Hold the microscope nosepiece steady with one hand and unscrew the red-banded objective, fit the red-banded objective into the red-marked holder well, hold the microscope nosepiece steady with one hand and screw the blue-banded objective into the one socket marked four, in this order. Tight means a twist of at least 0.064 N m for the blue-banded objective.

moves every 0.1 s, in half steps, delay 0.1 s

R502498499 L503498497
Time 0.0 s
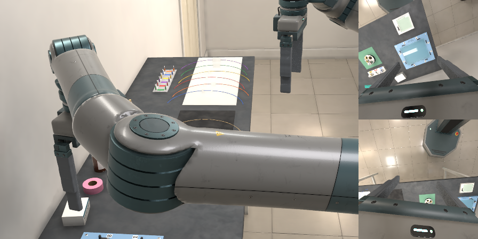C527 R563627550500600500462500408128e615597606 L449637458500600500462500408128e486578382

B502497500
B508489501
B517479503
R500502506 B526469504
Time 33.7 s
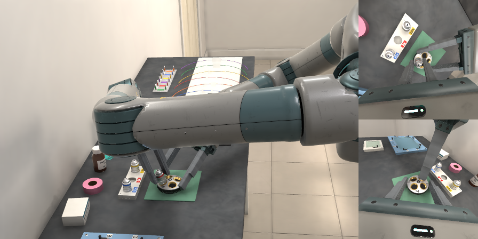C527 R480694544445553436424500565074e584658640 L475689544525596507584474548031e469604456

L502498499537642513500e502516499
L503498497537642513500
L503500497536642511500
L502498499536642511500
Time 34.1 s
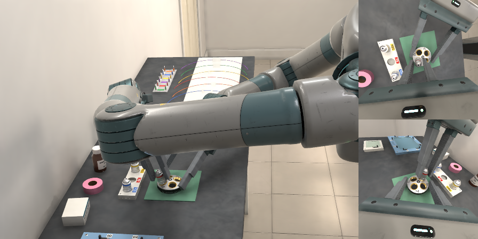C527 R480694544445553436424500565074e584658640 L475689544525597507591479465031e469607456

L502498499536640508500
L502498499538640510500
L500498497536640511500e501510502
L502498499536642511500
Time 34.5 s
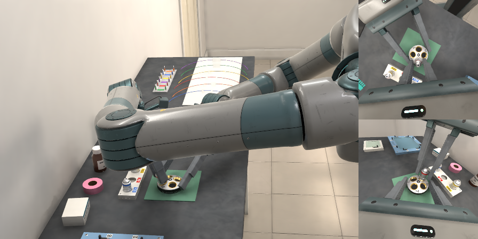C527 R480694544445553436424500565074e584658640 L475689544525596507536498407031e469610455

L502498499536642511500
L502498499536642511500
L502498499536638511493
L503498497528604508500
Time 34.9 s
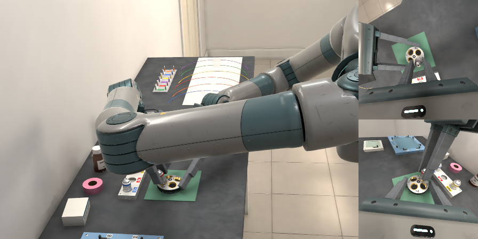C527 R480694544445553436424500565074e584658640 L475689544525597507456518412031e469612455

L503500497515560505493
hold
L502498499500502500500
L502498499490464498500
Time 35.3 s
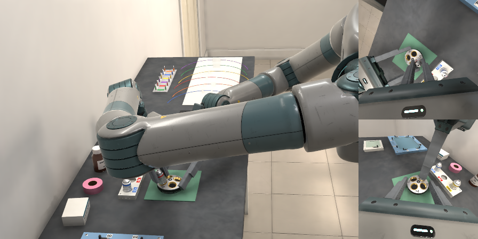C527 R480694544445553436424500565074e584658640 L475689544525597507421525444022e470613455

L502498499479418494493
L502498499469382492500e498486504
L500496497465364490500
L500496497464360489500
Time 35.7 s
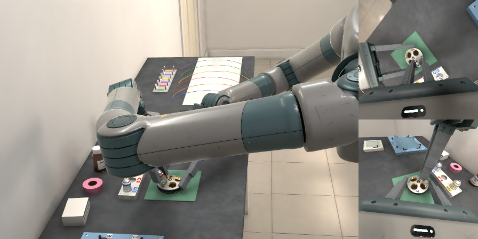C527 R480694544445553436424500565074e584658640 L475689544525597507447520418022e469612455

L500496497464358489500
L500496497464358489500
L500496497464358489500
L502496499464360489500e500486506
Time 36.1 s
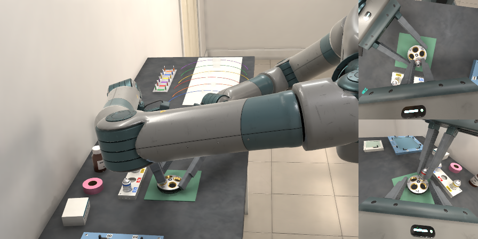C527 R480694544445553435424500565074e584658640 L475689544525597507526501403022e469610455

L502496499464360489500
L502496499464358489500
L502496499462358490500
L502496499464358489500e498480507
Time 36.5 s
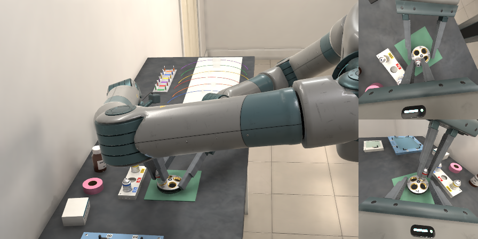C527 R480694544445553435424500565074e584658640 L475689544525596507587481455022e469607456

L502496499464360489500
L503496497464358489500
L503496497464358489500
L503496497464358489500
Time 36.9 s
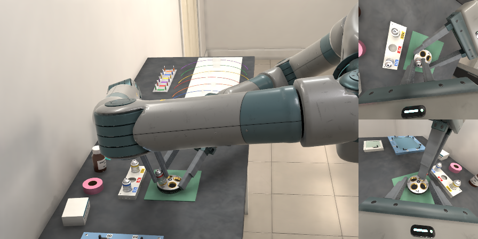C527 R480694544445553435424500565074e584658640 L475689544525597507589474537022e469604456

L502496499464360489500
L502496499464360489500e500476513
Re497500497 L502496499464358489500
L502496499464358489500
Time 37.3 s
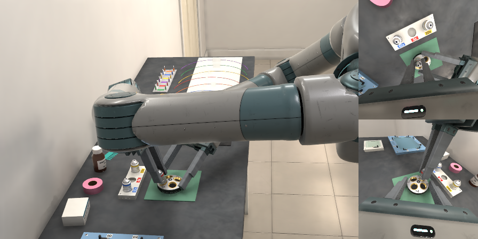C527 R480694544445553435424500565074e584657640 L475689544525597507520488597022e469599458

Re496508498 L503498497464358489500e500474513
L500496497464358489500
L500496497464358489500
L502496499464360489500
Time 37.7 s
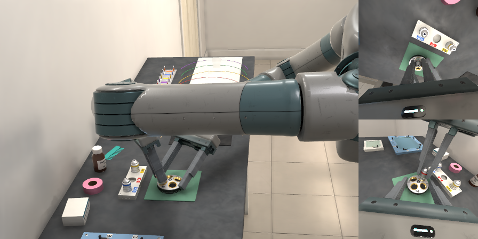C527 R480694544445553435424500565074e584658640 L475689544525596507450506586022e469596459

L502496499471388491500
L502496499482432494500
hold
hold
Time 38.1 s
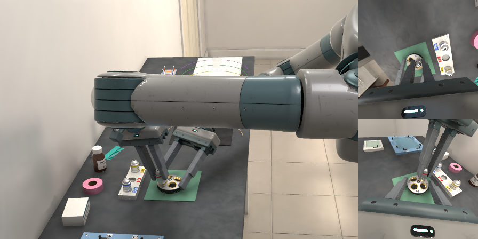C527 R480694544445553435424500565074e584658640 L475689544525596507408521534022e469591460

L500496497500498500500
hold
hold
L502496499500500500514
L502496499500500500509
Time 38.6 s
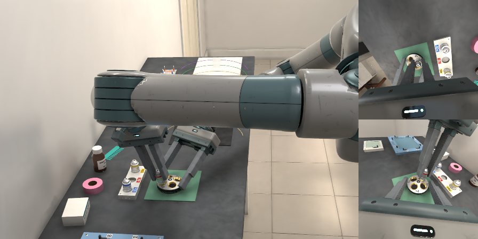C527 R480694544445553435424500565074e584658640 L475689544525596507407522530022e469591460

hold
hold
L503498497504512502500
L503500497514552504500
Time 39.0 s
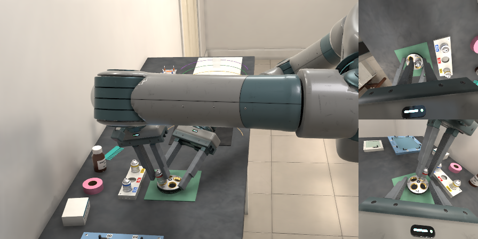C527 R480694544445553436424500565074e584659640 L475689544525596507407522530031e469591461

L503500497525598507500
L502500499533628511500
L502500499536638511500
L502500499536640511500
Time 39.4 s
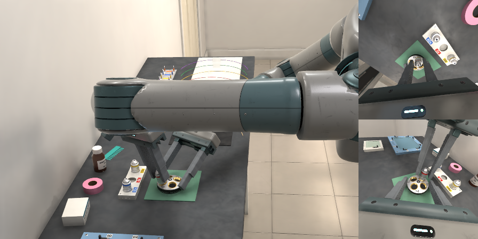C527 R480694544445553435424500565074e584659640 L475689544525597507436511576031e469594459

L503500497536640511500
L502498499536640511500
L503500497538640510500e500524494
L500500497538642510500
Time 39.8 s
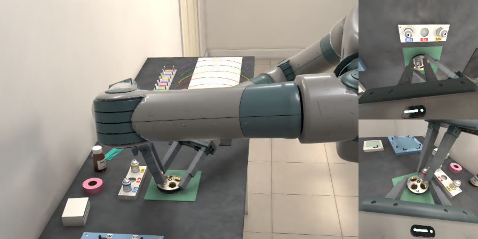C527 R480694544445553436424500565074e584659640 L475689544525597507512490599031e469599458

L502498499538642510500
L502498499536640511500
L502498499536640511500
L503498497536640511500
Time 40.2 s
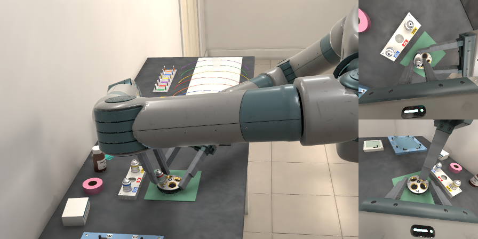C527 R480694544445553436424500565074e584658640 L475689544525597507580475554031e469603457

L503498497538640510500
L502498499538640510500
L502498499538640510500e502514499
L502500499536640511500
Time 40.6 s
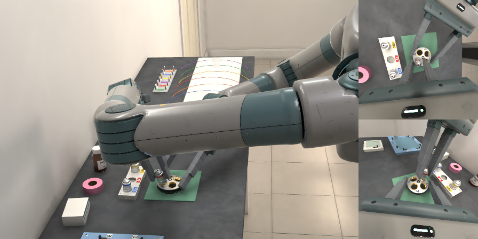C527 R480694544445553436424500565074e584658640 L475689544525596507594477473031e469607456

L502498499536640511500
L502498499536642511500
L502498499536642511500
L502498499536640511500
